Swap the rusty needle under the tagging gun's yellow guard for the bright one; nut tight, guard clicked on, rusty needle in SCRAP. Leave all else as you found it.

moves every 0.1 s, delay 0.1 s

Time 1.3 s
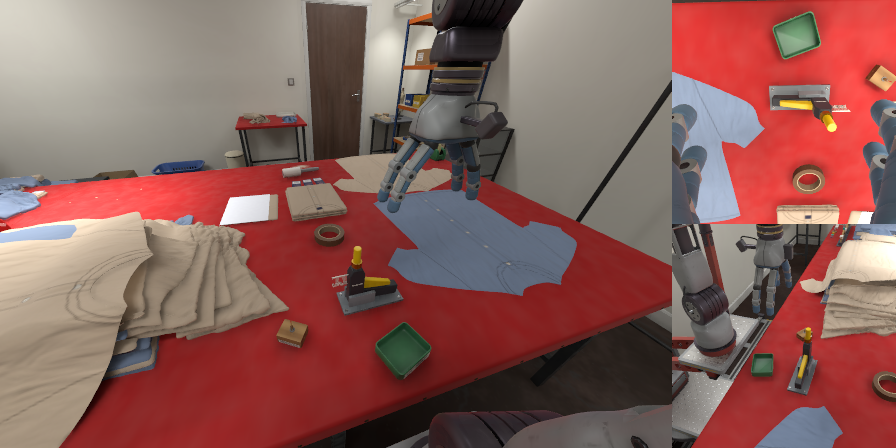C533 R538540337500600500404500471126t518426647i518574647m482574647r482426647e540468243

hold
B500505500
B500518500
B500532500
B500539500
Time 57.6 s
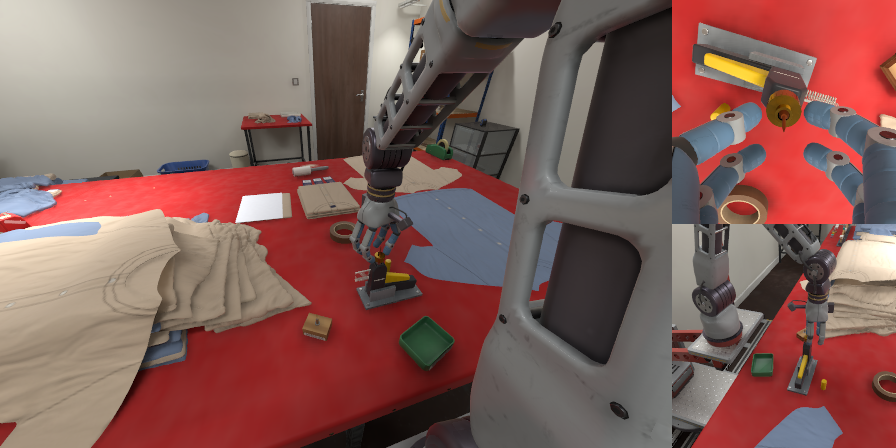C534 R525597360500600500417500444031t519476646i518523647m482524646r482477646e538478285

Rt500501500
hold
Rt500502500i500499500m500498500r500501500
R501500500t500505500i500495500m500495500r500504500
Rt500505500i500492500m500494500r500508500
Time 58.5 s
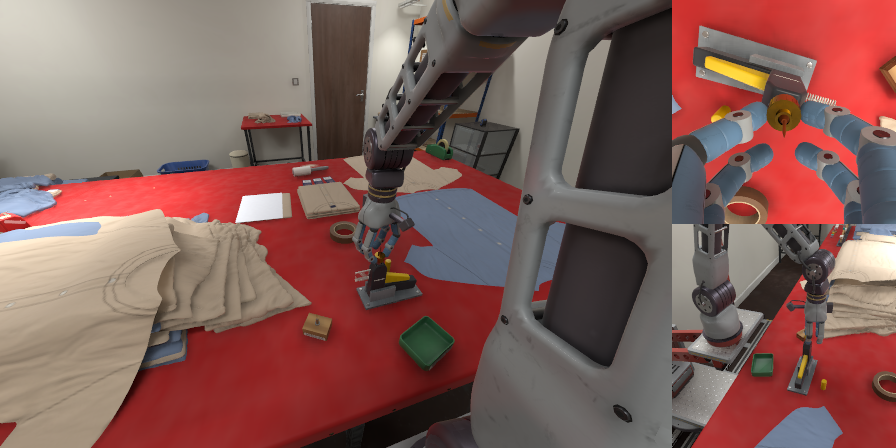C534 R525597360500600500417500444022t519482647i518519647m482515647r482484646e538478285

Rt500515493i500477490m500481490r500519491
Rt500517492i500474488m500480489r500520490
R500499500t500517493i500474488m500486493r500514494
R500498500m500488494
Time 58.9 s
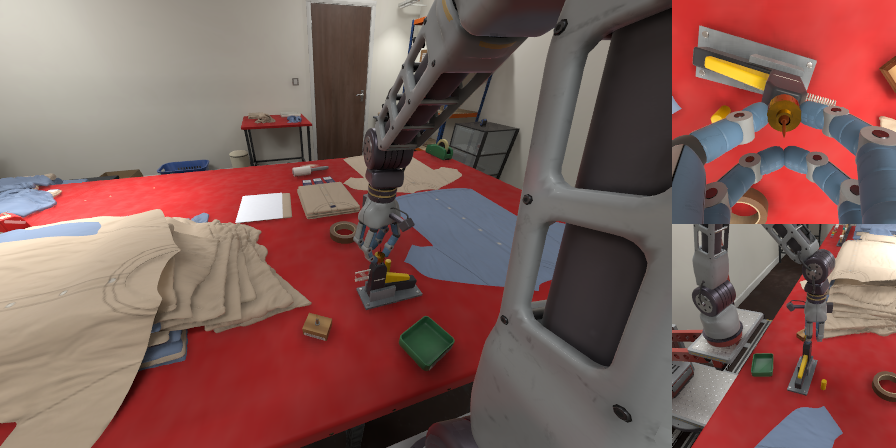C534 R525597360500600500417500444019t519483646i518518646m482505642r482494642e538478285

R500496500
R500495500m500487494
hold
hold
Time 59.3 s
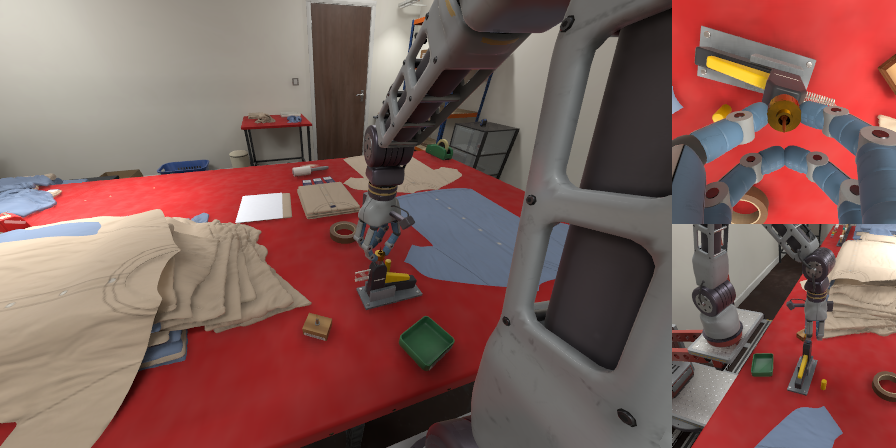C534 R525595360500600500417500444019t519483646i518518646m482505642r482494642e538478284

R500499500
hold
hold
hold
R500490500
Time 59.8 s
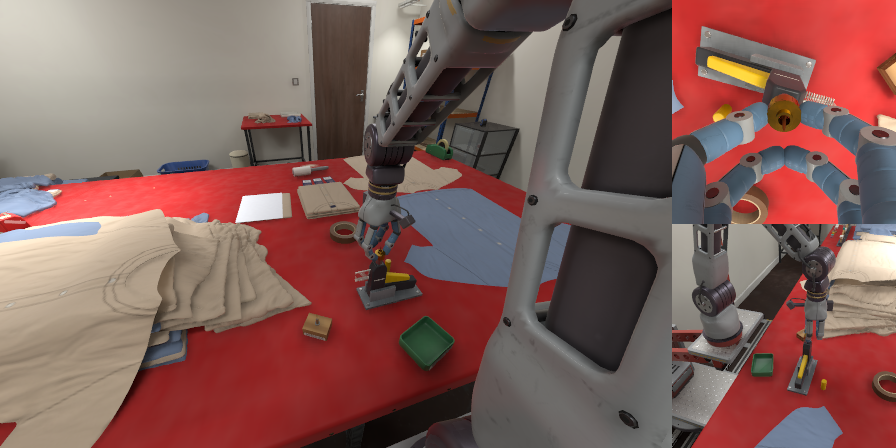C534 R525595360500600500417500444019t519483646i518518646m482505643r482494642e538478284

R500480500
R500473500
R498474500500501500500
R489477501500503500500
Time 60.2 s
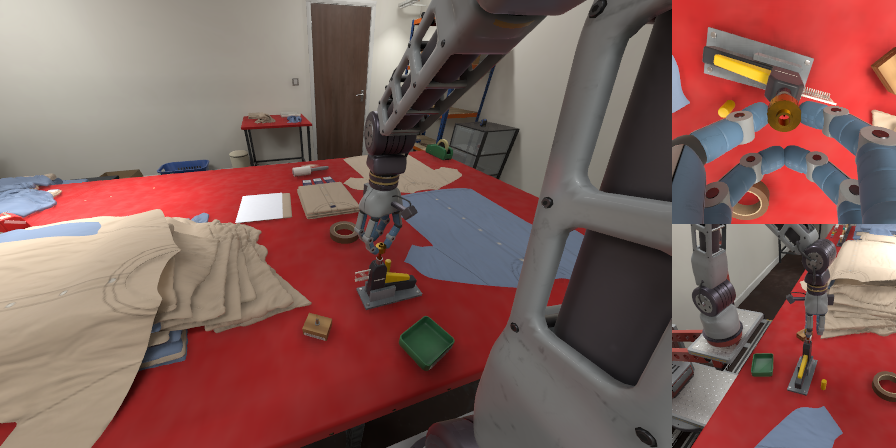C534 R525587360500600500417500444019t519483646i518518646m482505643r482494642e539477279

R477484503500504500500
R465502505500506500500
R459521506500508500500
R461540506499509500500
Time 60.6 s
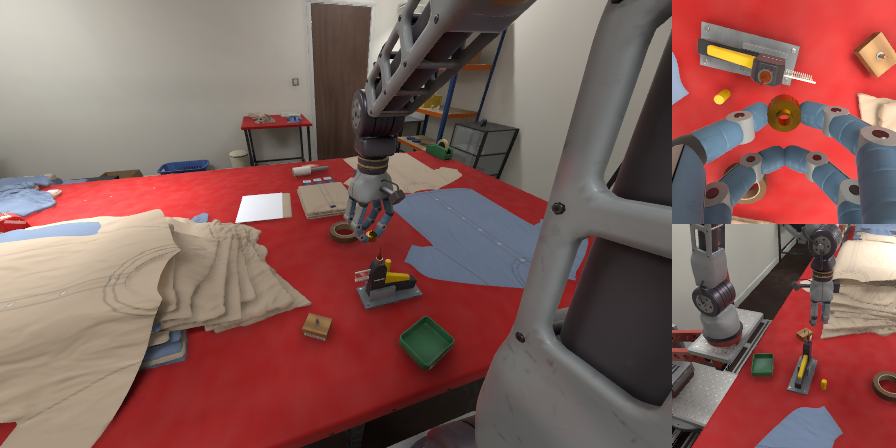C534 R515584361500600501413500450019t519483646i518518646m482505643r482494642e535478282

R469548505500509500500
R477554504500509501500
R482555503500508501500
R485557503500508501500
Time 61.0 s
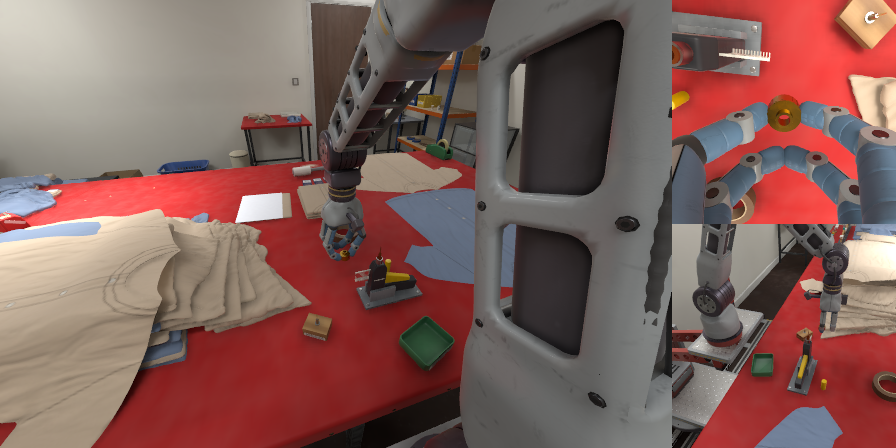C534 R503604363500600500408500462019t519483646i518518646m482505643r482494642e528483297

R488556502501508500500
R492550501501507500500
R496541500
R499529500
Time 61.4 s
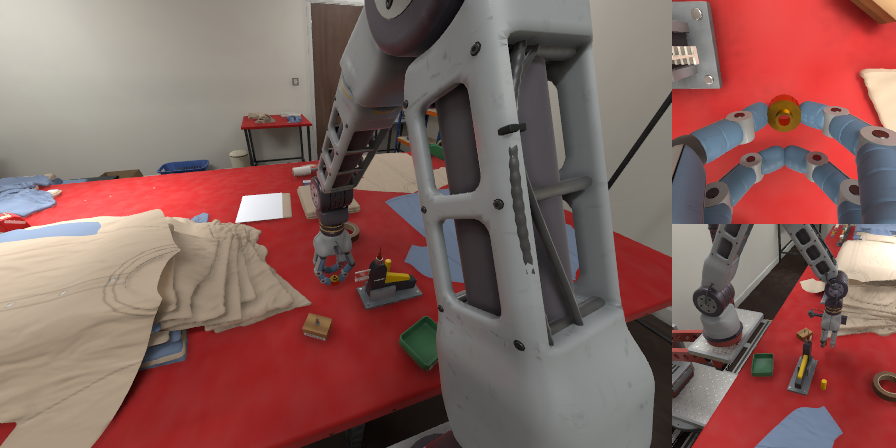C534 R498625364500600500404500471019t519483646i518518646m482505643r482494642e521491310

R500518500
R500507500
hold
R500502500500501500500
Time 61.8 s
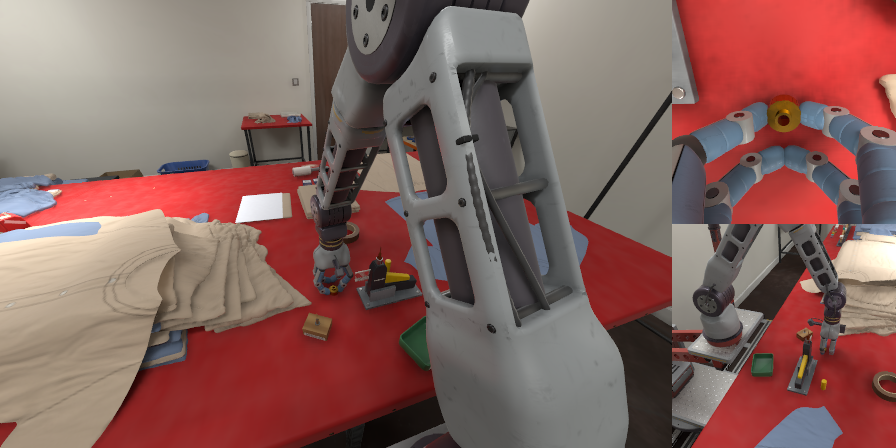C534 R498631364500600500404500471019t519483646i518518646m482505643r482494642e520493313

hold
hold
R500502500500499500500t500513495i500481492m500490495r500510495
Rt500505499i500493498m500497499r500503499
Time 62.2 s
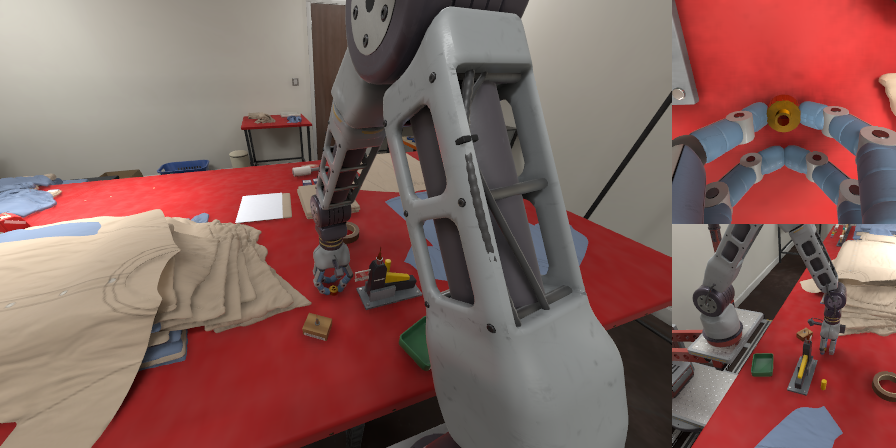C534 R498631364500600500404500472019t519483646i518517646m482505643r482494642e520493313

Rt500499500i500500501m500501500r500499500
Ri500501500
Rt500499500
R501500500t500499500i500501500m500501500r500499500
R501490500t500497500i500503500m500503500r500497500
R501476500t500493500i500507500m500509501r500490501
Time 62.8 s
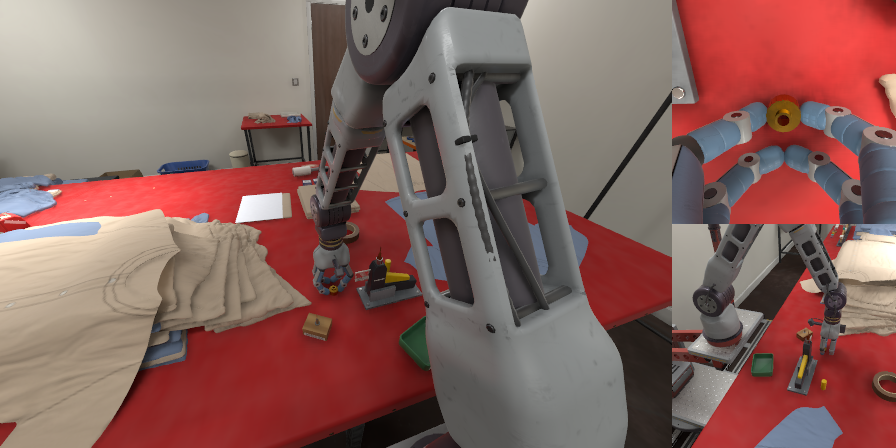C534 R498631364500600500404500472023t519480646i518520646m482507643r482492643e520492312

R500462500m500513502r500488502
R501455499t500498500i500503501m500512503r500489503
R504450498i500499500m500508502r500493502
R508448498i500499500m500505501r500496501
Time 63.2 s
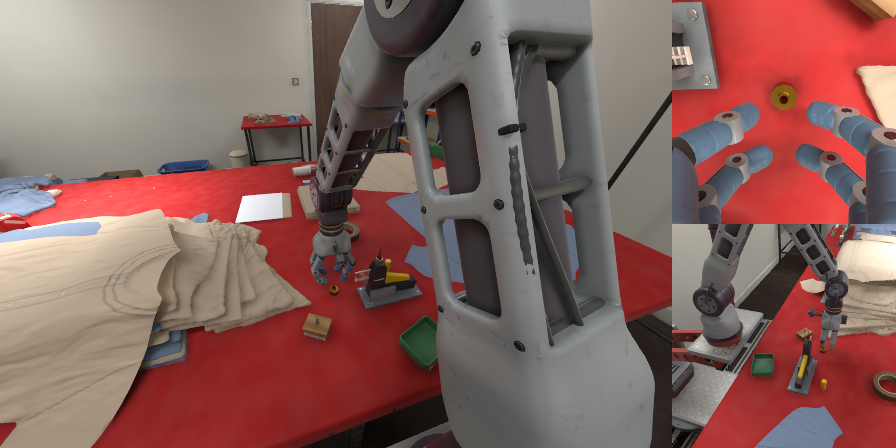C534 R499616363500600500404500471034t519475646i518525646m482520645r482480645e525485301

R512447496i500499500m500503501r500497501
R516449493
R523452491
R530458489
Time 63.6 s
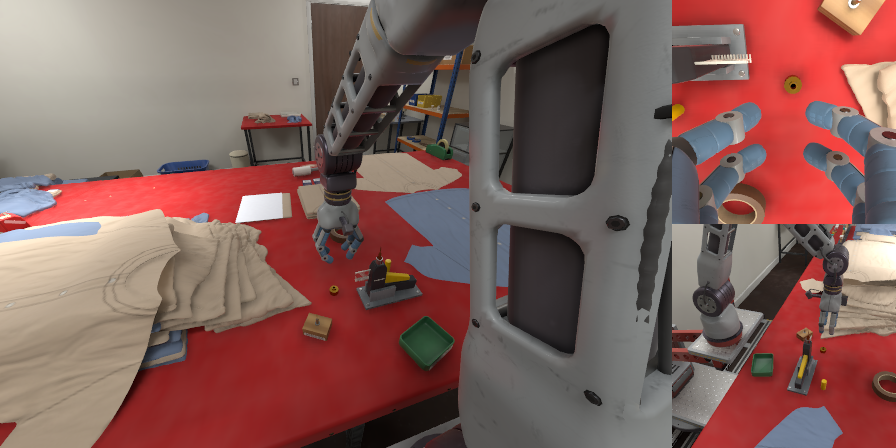C534 R504595361500600501404500471033t519476646i518524646m482524647r482477646e532479286

R538467485
R543478483
R545492483
R541506484
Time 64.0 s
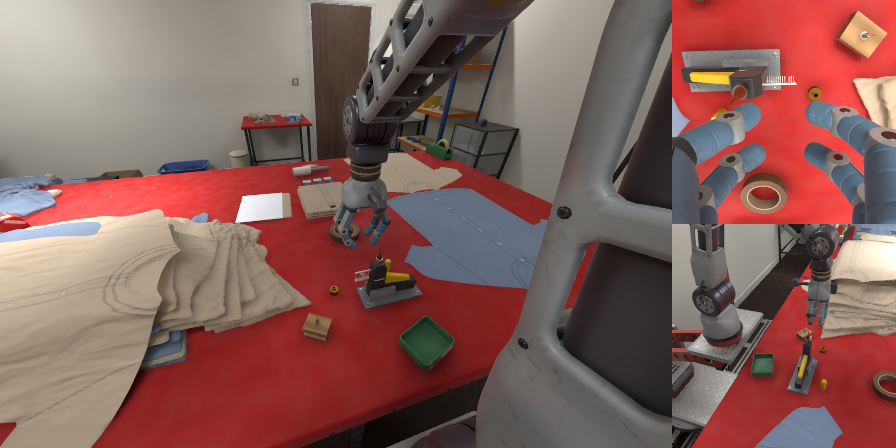C534 R520583355500600501404500471033t519476646i518524646m482524647r482476646e539476273

R527518489
R511525495
R502528499
R500525500
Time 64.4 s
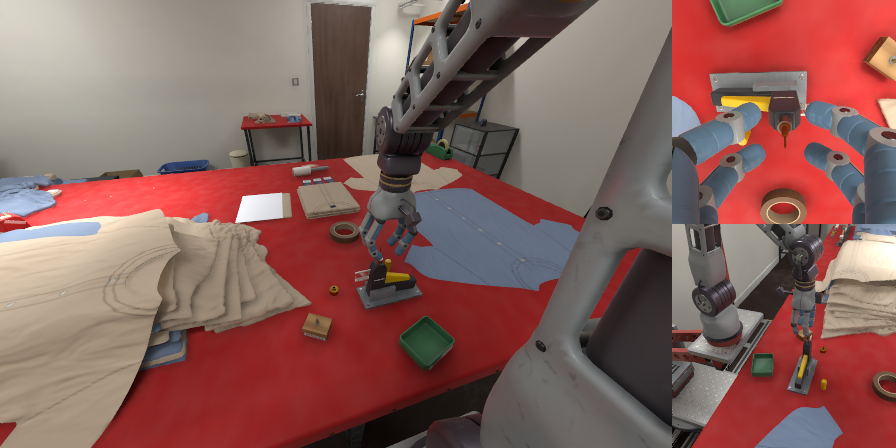C534 R529590351500600500404500471033t519476646i518524646m482524647r482476646e540476275

R499516500500501500500
hold
hold
hold
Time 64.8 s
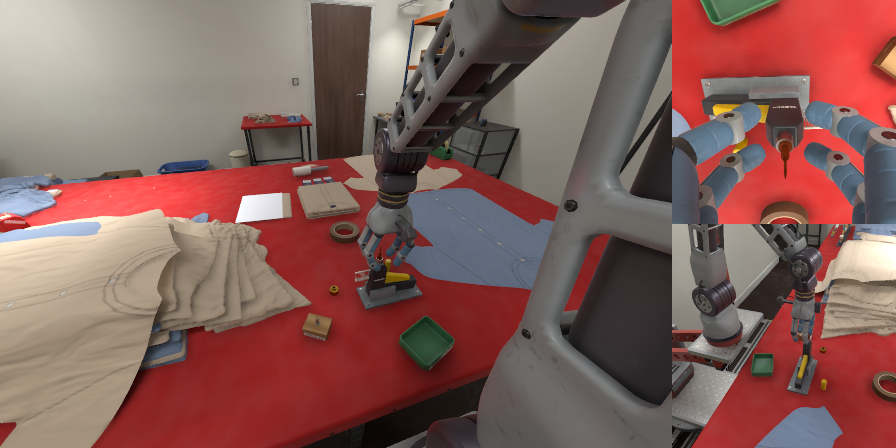C534 R529596351500600500404500472033t519476646i518524646m482524647r482476646e540476277

Rt500503500i500497500m500496500r500503500
R500499501t500504500i500496500m500495500r500505500
Rt500504500i500496500m500495500
Rt500504500i500496500m500495500r500505500
Rt500504500i500496500m500495500r500505500
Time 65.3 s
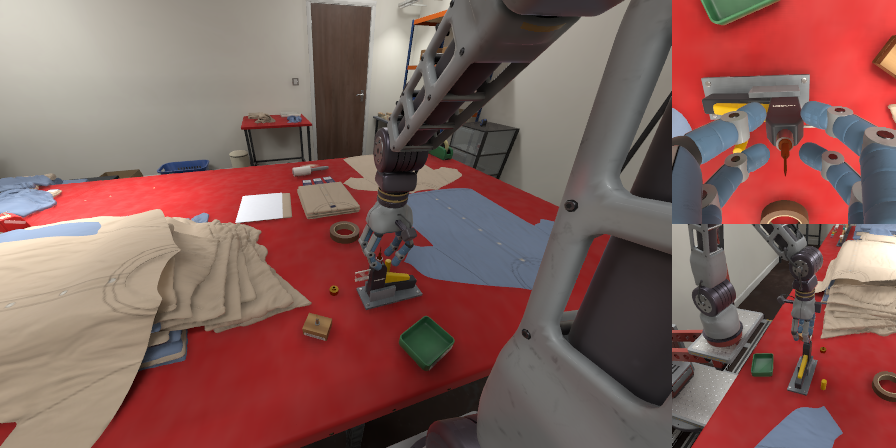C534 R529595352500600500404500472024t519480646i518520646m482519647r482481646e540476277

Rt500504500i500496500m500495500r500505500
Rt500504500i500496500m500495500r500505500
Rt500504500i500496500m500495500r500505500
Rt500504500i500496500m500495500r500505500
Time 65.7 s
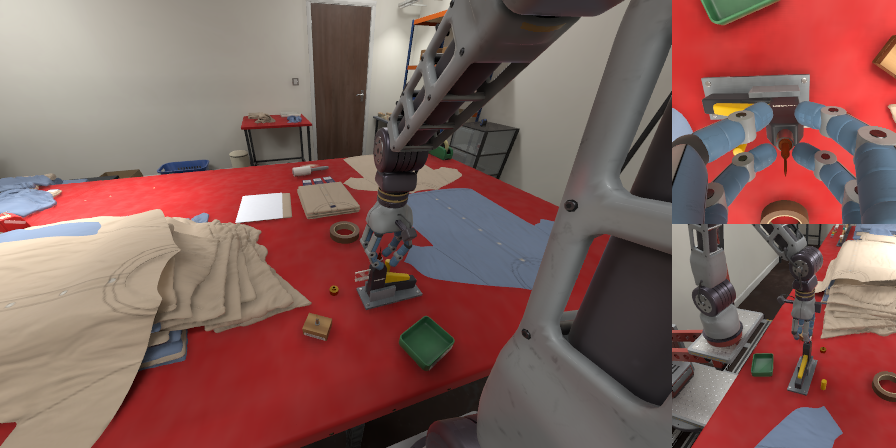C534 R529595352500600500404500472013t519486646i518515646m482513647r482487647e540476277

Rt500504500i500496500m500494500r500505500
Rt500504500i500496500m500494500r500505500
Rt500504500i500496500m500499499r500500499
Rt500504500i500495500m500500499r500500499
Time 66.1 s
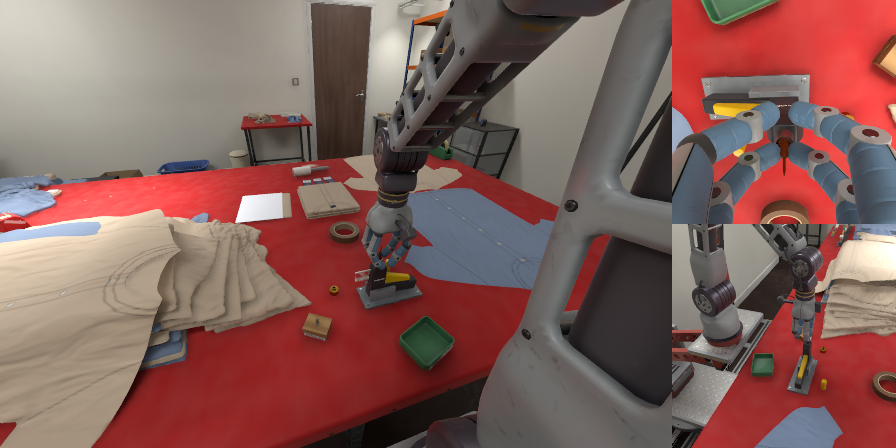C534 R529595352500600500404500472004t519491646i518510646m482510648r482490647e540476277

Rt500504500i500495500
R500496500t500504500i500495500
R500487500t500501499i500497498m500495498r500504498
R502480498499500500500t500504497i500493496m500490496r500509496
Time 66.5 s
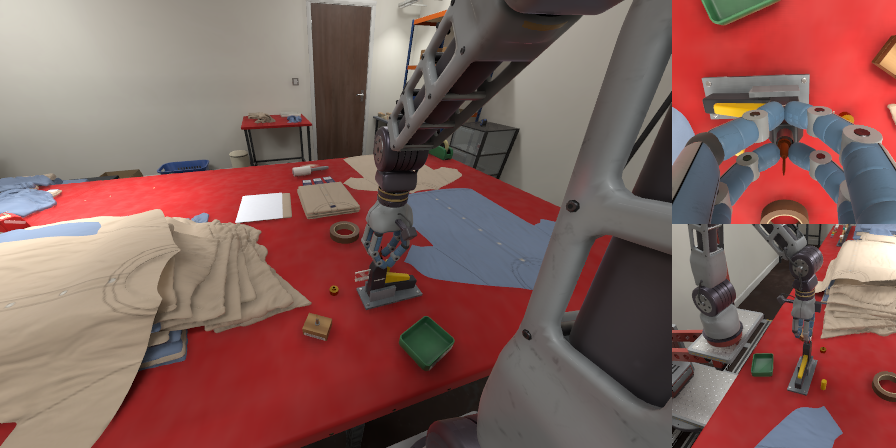C534 R529594352500600500404500472000t519494647i518507647m482510647r482489647e540476277

R505479493497500499500t500502498i500496497m500494497r500505498
R512488483495500498500t500502499i500497499m500495498
R520501471492500497500i500497499
R526513462489500497500
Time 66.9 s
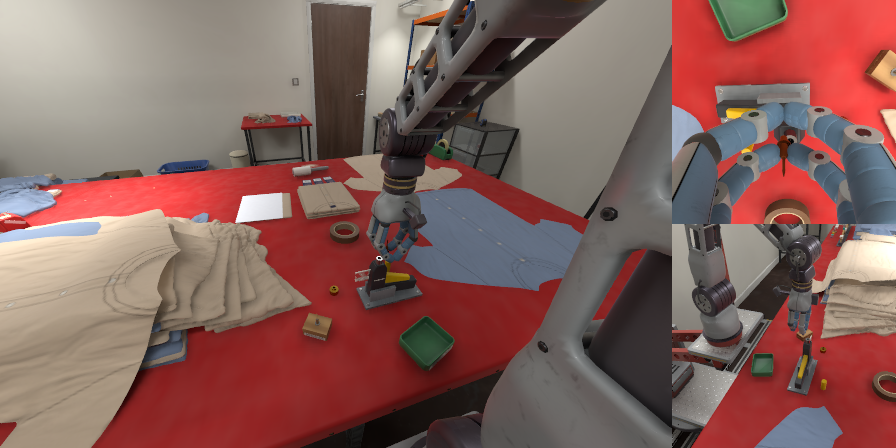C534 R532588347501600496404500472000t519494646i518507646m482509646r482490646e541476272

R528520460488500497500
R527524460488500497500
R527527462488499496500
R526529463488499496500
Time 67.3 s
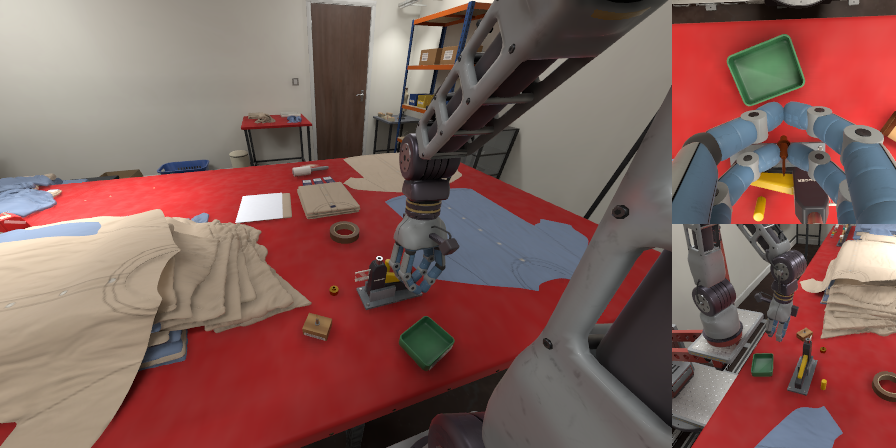C534 R545598329506597478404500472000t519494646i518507646m482509646r482490646e542476271

R524532466488500496500
R519533472490500497500
R512532482493500498500
R506523490496500498500
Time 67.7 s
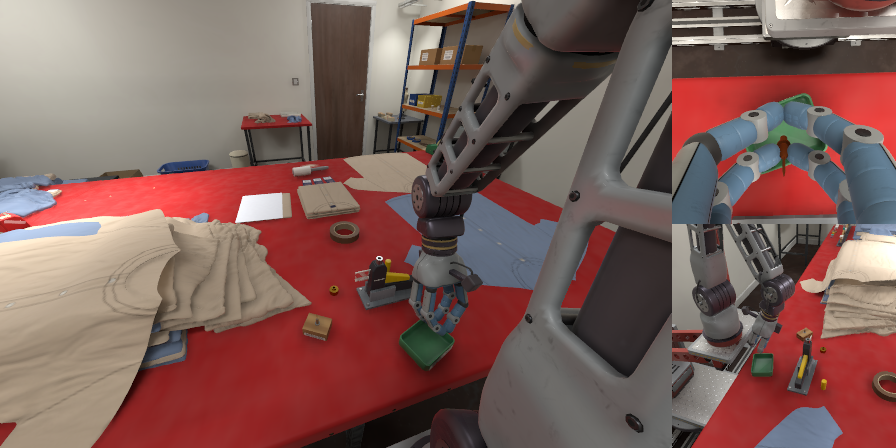C534 R553610317510593465404500472000t519494646i518507646m482509646r482490646e544477282

R502511497498500499500
hold
hold
R500500500
R500506500
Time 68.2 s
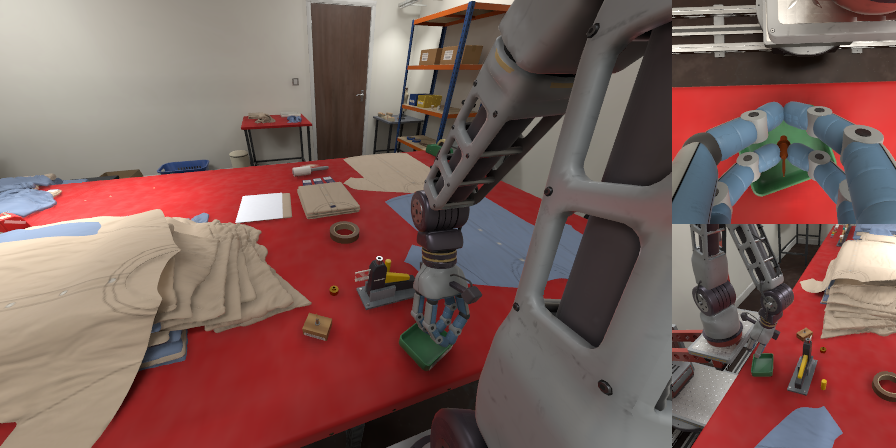C534 R554613316511592463404500472000t519494646i518507646m482509646r482490646e544478285

R500518501
R500526501
R499528501
R499521500
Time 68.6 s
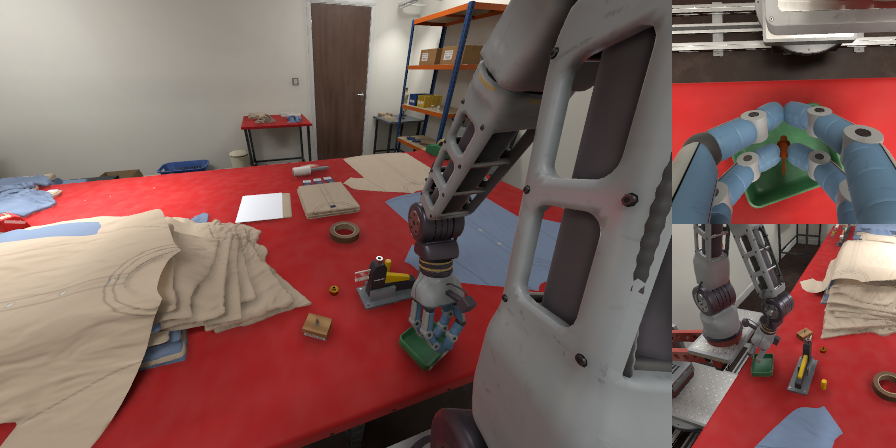C534 R554622316511592463404500472000t519494646i518507646m482509646r482490646e545481295

R500511500500500500500
hold
R500500500
hold
Rt500501500i500498499m500496499r500504499
Rt500496501i500503500m500501500r500499500
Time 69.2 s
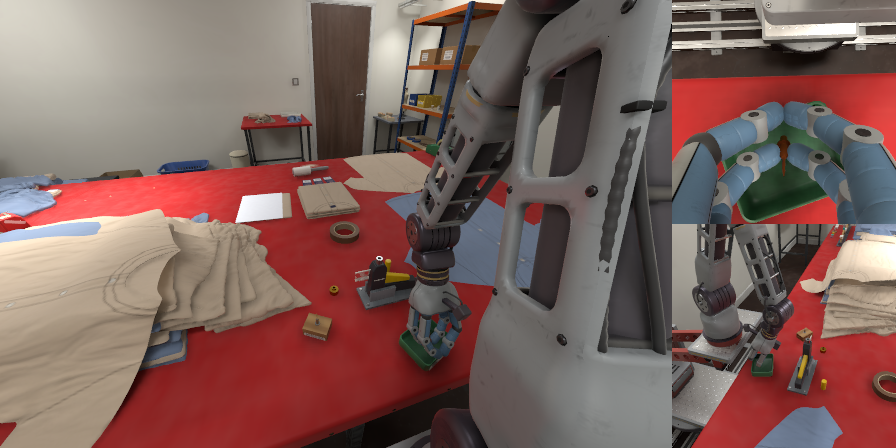C534 R553625316511592463404500472000t519493646i518507646m482509646r482490646e545483298

R500500500500499500500t500491500i500509500m500506500r500494500
Rt500490500i500510501m500508500r500493500
Rm500507500
hold
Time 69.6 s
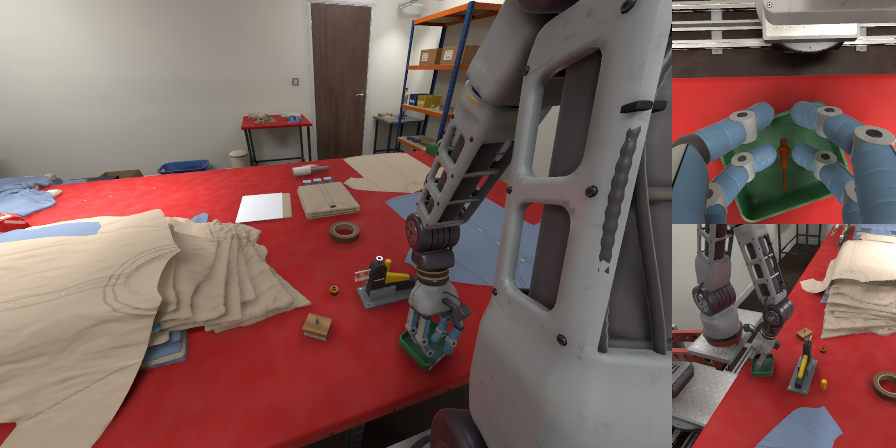C534 R553625316511592463404500471016t519483646i518516647m482516646r482484646e545483298

R500494500502500501500
R500482500507500502500i500501500
R494472501510500503500
R482468504510500503500
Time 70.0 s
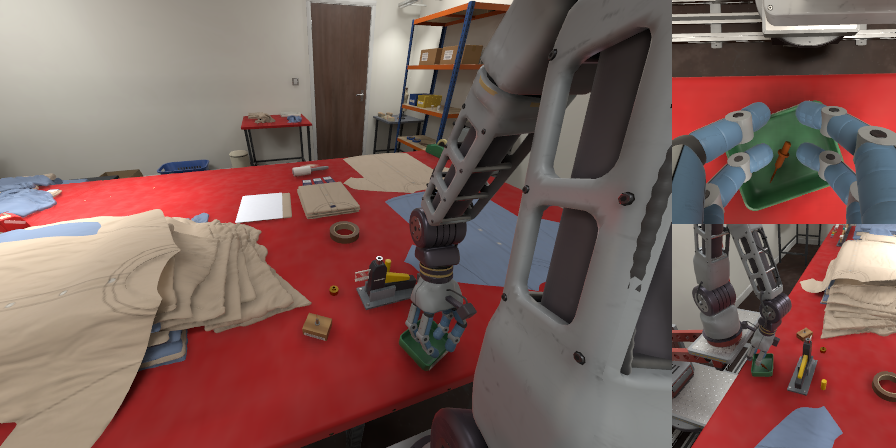C534 R553619316509595470404500471019t519483646i518517647m482518647r482483646e544479287

R468472509508500502500
R456480512507501502500
R449488515506501502500
R446492515506500502500
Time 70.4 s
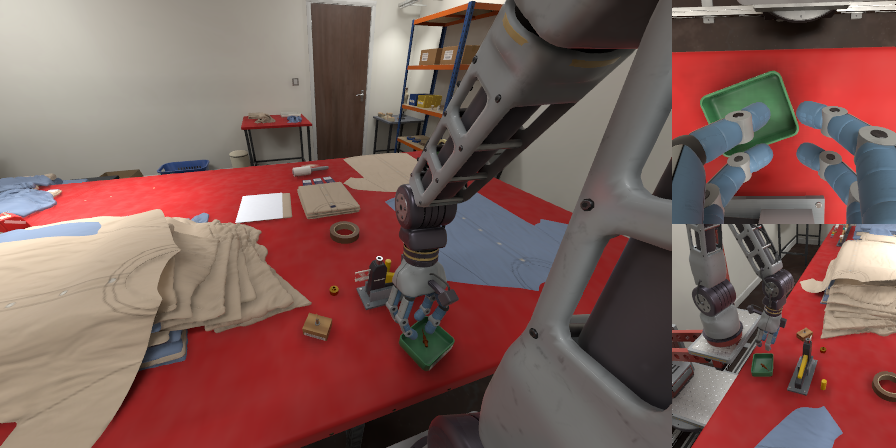C534 R537610321507598480404501472019t519483646i518517647m482518647r482483646e540476274

R445494516506500503500
R445497516507500503500
R445499516507500503500
R445501515506500503500
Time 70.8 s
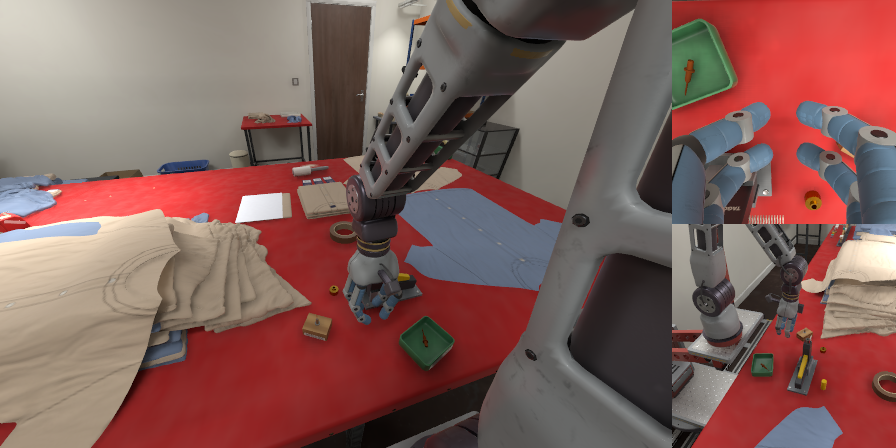C534 R517608327504599488404501471019t519483646i518518647m482518647r482483646e537476275

R445503515506501503500
R446506516506501503500
R454511514506500502500
R467517510504500502500
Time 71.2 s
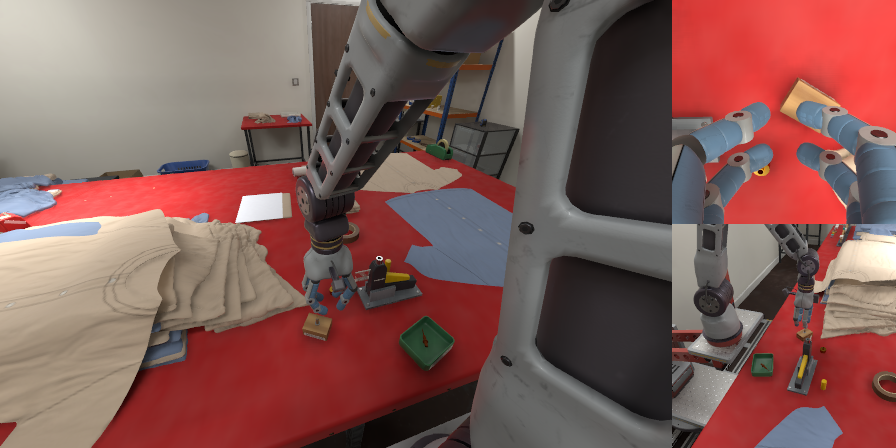C534 R496609333501600497404500472019t519483646i518518647m482518647r482483646e530478280

R481516505
R492509503501500501500
hold
R500500500
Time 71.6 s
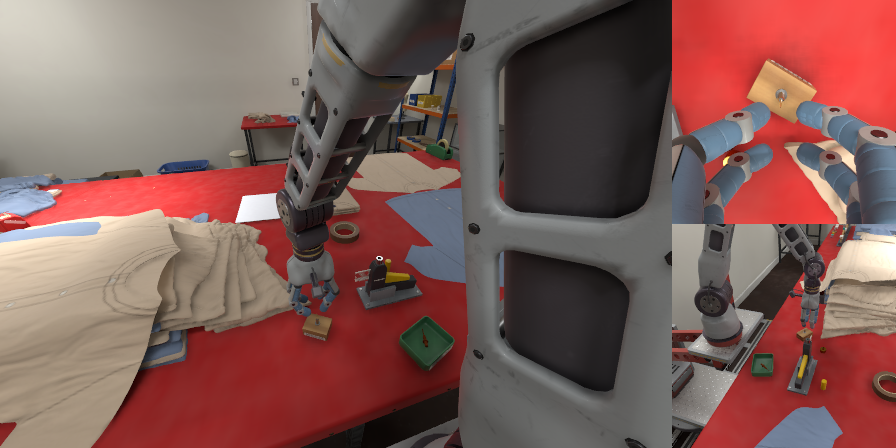C534 R489614335500600500404500472019t519483646i518518647m482518647r482483646e523480285

hold
R501506500
R502515501
R502523502
R502526501
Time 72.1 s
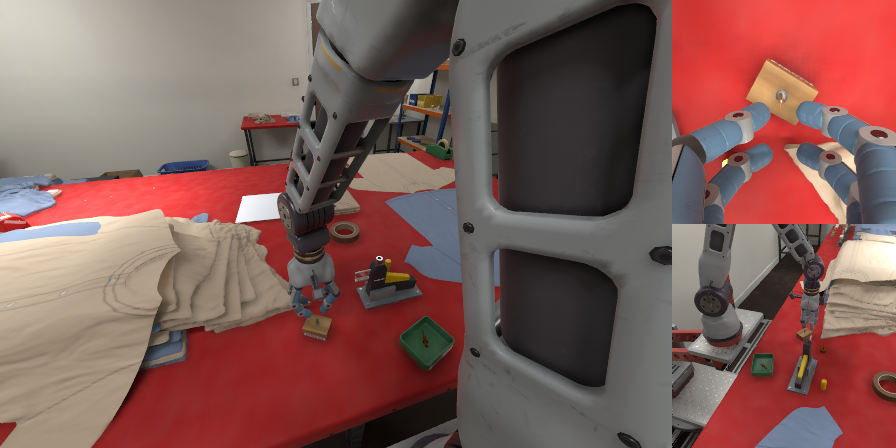C534 R489618335500600500404500472019t519483646i518518647m482518647r482483646e521482289

R501521500
R500511499
hold
hold
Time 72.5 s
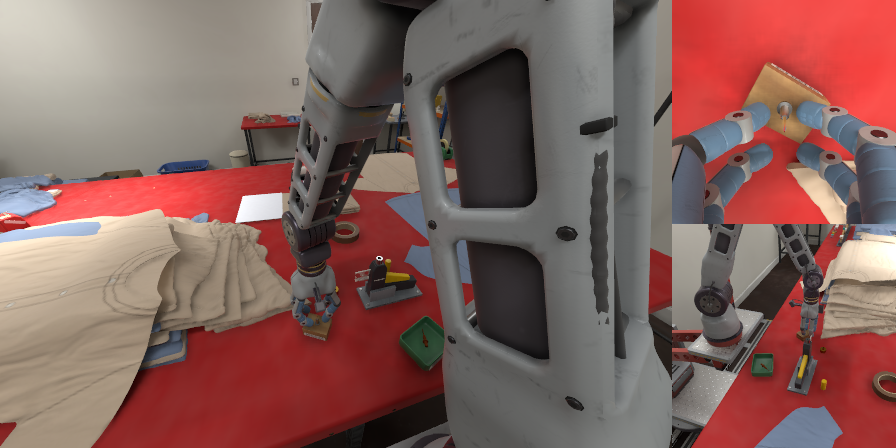C534 R489625335500600500404500472019t519483646i518517647m482518647r482483646e518484293

hold
Rt500503500i500496500m500497500r500503500
R500500501t500504500i500495500m500495500r500504500
Rt500504500i500494500r500504500
R500500501t500504500i500494500m500495500r500504500
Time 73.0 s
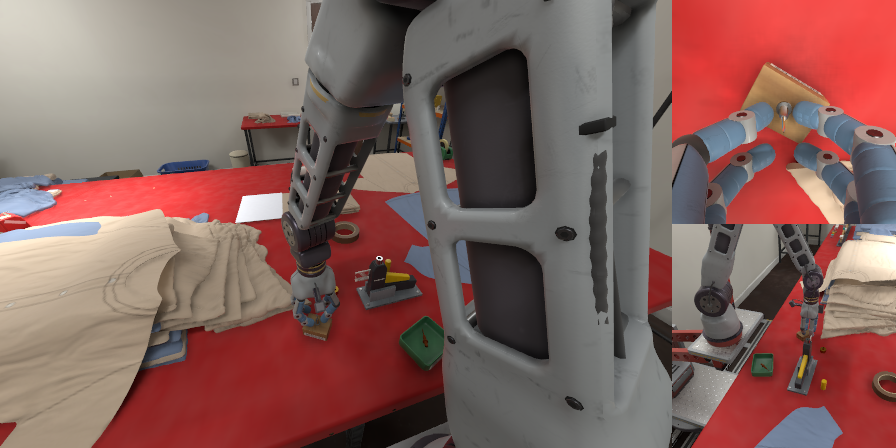C534 R489625335500600500404500472012t519486646i518514647m482515647r482485646e518484293

Rt500504500i500494500m500495500r500504500
Rt500504500i500494500m500495500r500504500
Rt500504500i500499499m500495500r500504500
Rt500499500m500495500r500505500
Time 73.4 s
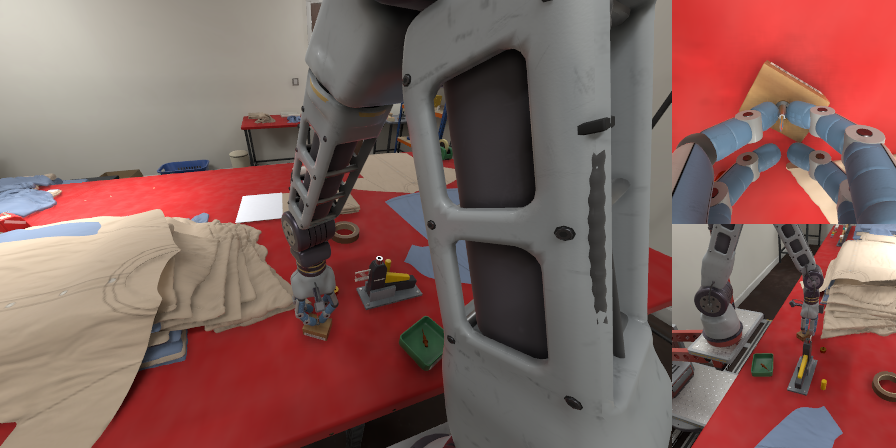C534 R489625336500600500404500472004t519490647i518510648m482508647r482490646e519484293

R500500500i500499499m500496500r500505500
Rt500502499i500497499m500499499r500500499
Rt500506498i500493497m500494497r500505497
Rt500510497i500488495m500489495r500510495
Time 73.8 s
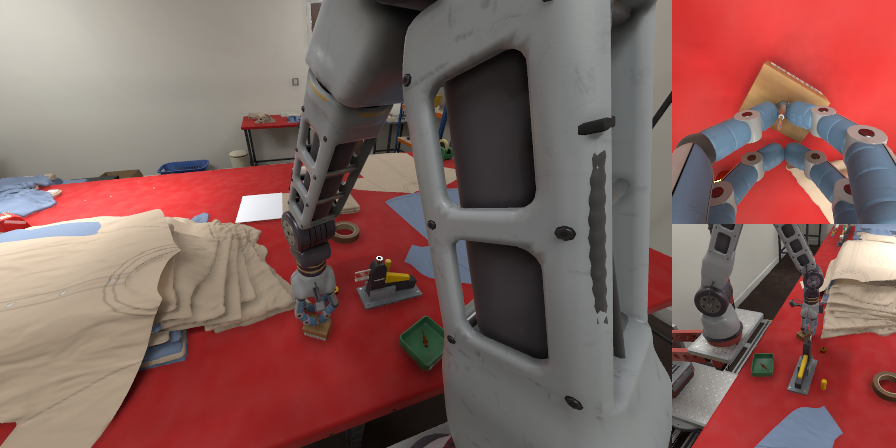C534 R489625336500600500404500472005t519489647i518510647m482506647r482492646e519484293

Rt500510496i500485493m500487494r500512494
hold
R500495500
R500487500
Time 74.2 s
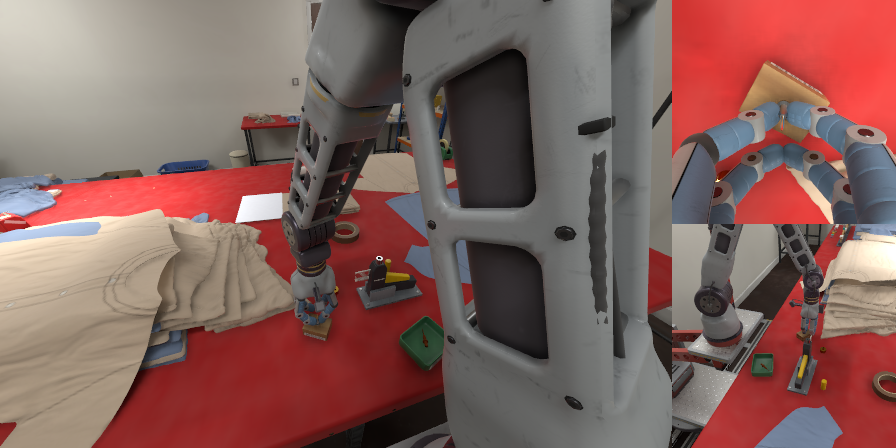C534 R489624336500600500404500472002t519491646i518509646m482505646r482493645e519483293

R502480501r500511495
R505478503
R511474507
R519468512
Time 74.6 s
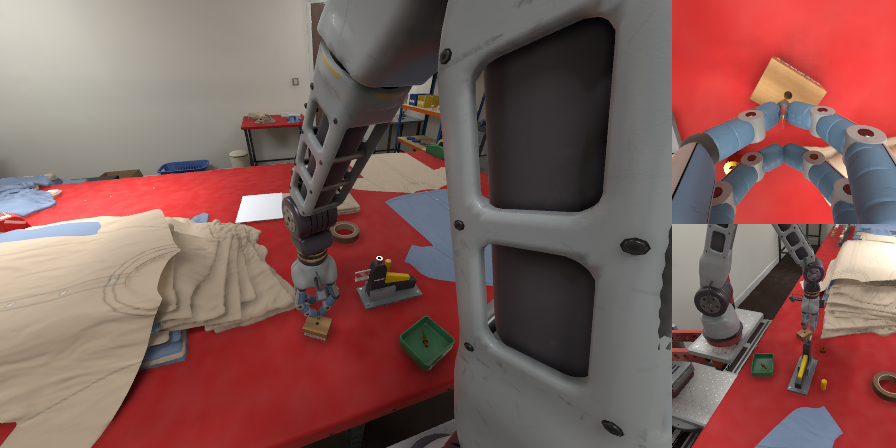C534 R491615337500600500404500471002t519491646i518509646m482505646r482493645e524480287

R526462516
R529460519
R531462520
R532464522
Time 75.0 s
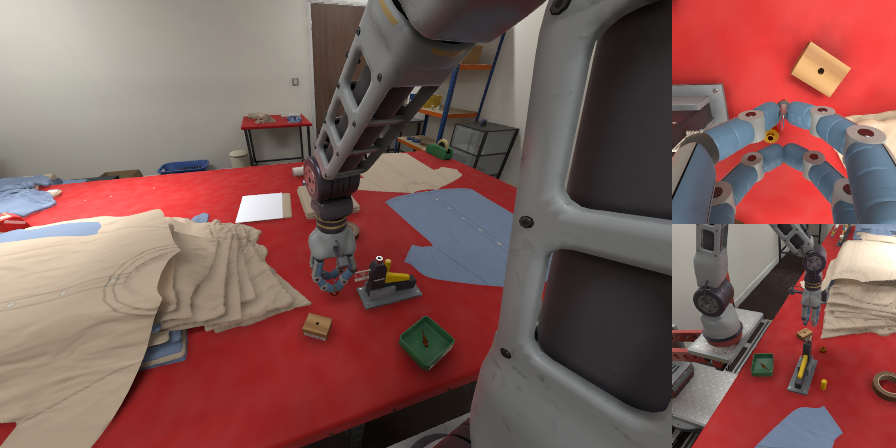C534 R502600344500600500404500471002t519491646i518509646m482505646r482493645e533477279

R535466523501501500500
R537470524
R539476525
R540485526
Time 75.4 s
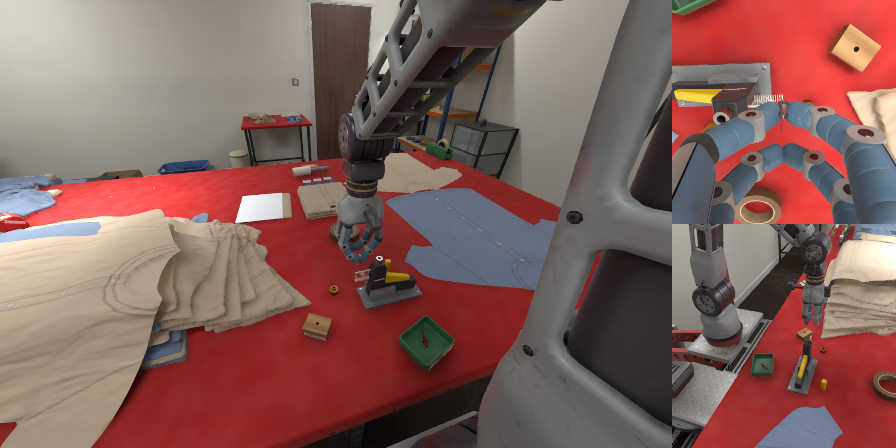C534 R517587354499600501404499472002t519491646i518509646m482505646r482493645e538476276

R534497522
R521510514
R509514506
R503509502
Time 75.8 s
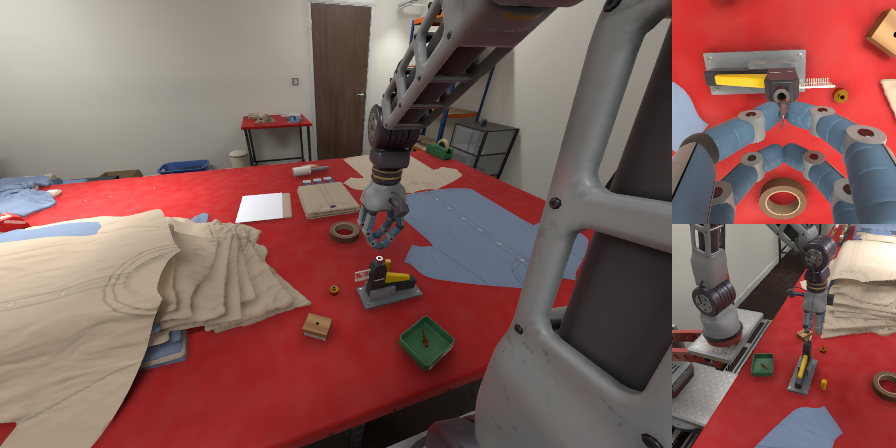C534 R527589360499600500404499472002t519491646i518509646m482505646r482493645e539477281

hold
hold
hold
R499504500
R498508500
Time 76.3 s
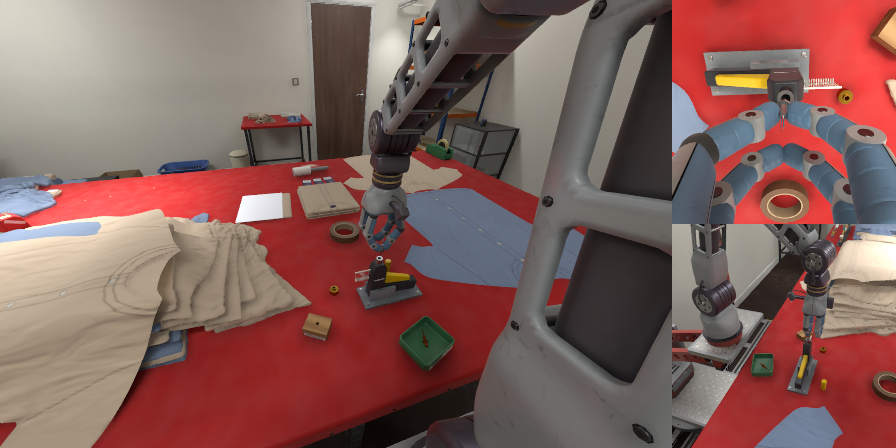C534 R527590360500600501404500472002t519491646i518509646m482505646r482493645e539477281

R498510500
R499509500
R500510499
R500509499
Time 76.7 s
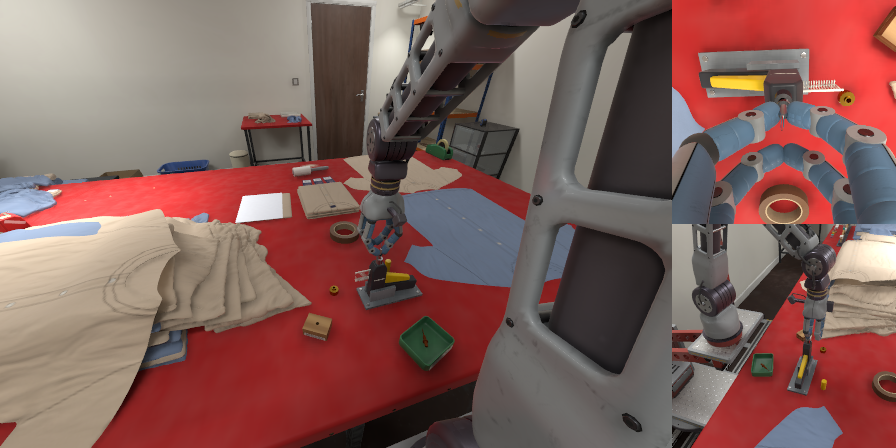C534 R526594360500600501404500472002t519491646i518509646m482505646r482493645e539478284

R500506500
hold
hold
hold
R500500500499499500500t500504498i500493497m500494497r500506497
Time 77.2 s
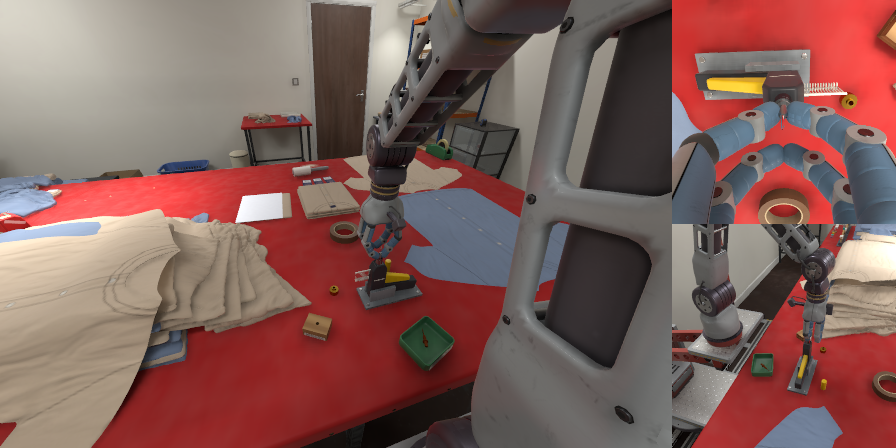C534 R526596360500600501404500472002t519491646i518509646m482505646r482493645e538478285

Rt500501500i500499500m500499500r500501500
Rt500499500i500501500m500501500r500499500
hold
Rt500499499i500501499m500501499r500499499
